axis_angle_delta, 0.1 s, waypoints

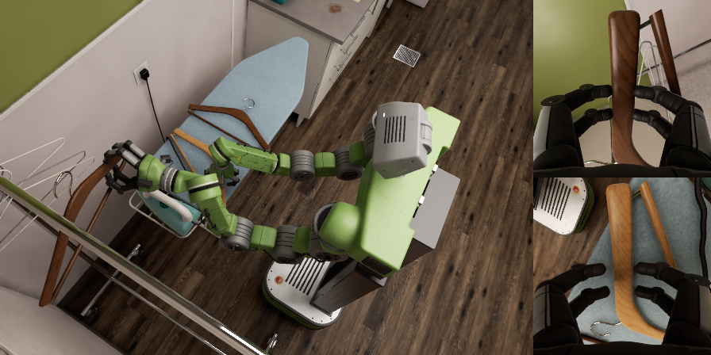R 546 71 908, 1 0 -100, 82 58 1, 36, tips 18 -27 129, 18 25 130, -18 25 130, -18 -26 130. L 663 399 1428, 96 29 0, -14 45 -88, 24, tips 18 21 129, 18 -19 129, -18 -19 129, -18 22 129. Camera 154 625 2257, 16 -44 -88, -85 -51 10

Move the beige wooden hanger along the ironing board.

right position: 0.1 -1.1 1.7; rotation: -0.15 0.23 0.96 0.7; gripper: 4.3; thumb: 0.0 -0.3 0.0; index: 0.0 0.4 0.1; middle: 0.0 0.4 0.0; ring: 0.0 -0.3 0.0
left position: -0.1 1.1 0.8; rotation: -0.29 -0.14 0.95 2.1; gripper: 1.0; thumb: 0.0 -1.6 -0.9; index: 0.0 2.4 -1.4; middle: 0.0 2.5 -1.6; ring: 0.0 -2.8 -1.9
